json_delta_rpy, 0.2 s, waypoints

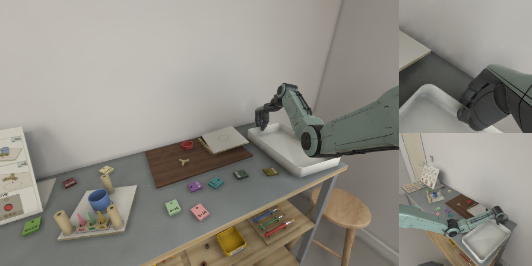R 762 -316 43, 0 0 -100, 99 -12 0, 0, tips 20 44 148, 27 63 149, 5 63 149, -16 63 145. Base. Camera 77 376 500, 81 -36 -46, -43 -90 -5

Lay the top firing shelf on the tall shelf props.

{"arm": {"position": {"x": -0.6, "y": -2.4, "z": 0.8}, "rotation": {"roll": -0.5, "pitch": -0.1, "yaw": -0.5}, "thumb": {"thumb_x": 0.6, "thumb_y": 7.1, "thumb_z": -2.2}, "index": {"index_x": -0.2, "index_y": -3.5, "index_z": -1.3}, "middle": {"middle_x": 0.1, "middle_y": -2.2, "middle_z": -1.0}, "ring": {"ring_x": 0.2, "ring_y": -1.2, "ring_z": -0.5}}}
